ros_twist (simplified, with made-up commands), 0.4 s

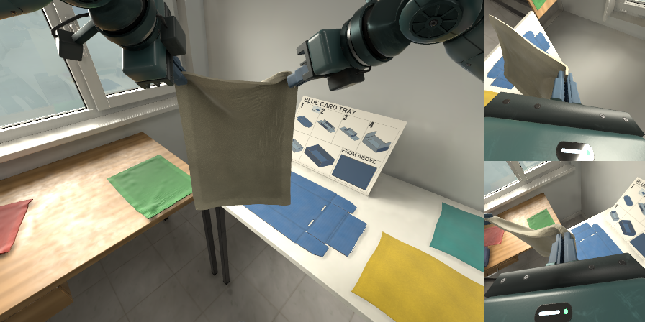R 510 -103 1265, 74 40 -54, 48 -88 0, 3. L 509 109 1272, 75 -13 -64, 66 7 75, 3. Base. Head 0 35. Camera 115 -3 1364, 82 0 -58, 0 -100 0

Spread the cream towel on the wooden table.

right_twist: {linear: {x: 0.000, y: 0.000, z: 0.000}, angular: {x: 0.00, y: 0.00, z: 0.00}}
right_gripper: {position: 0.000}
left_twist: {linear: {x: 0.000, y: 0.000, z: 0.000}, angular: {x: 0.00, y: 0.00, z: 0.00}}
left_gripper: {position: 0.005}
cmd_vel: {linear: {x: 0.144, y: 0.090}, angular: {z: 0.312}}
head: {pan: 0.00, tilt: 0.00}
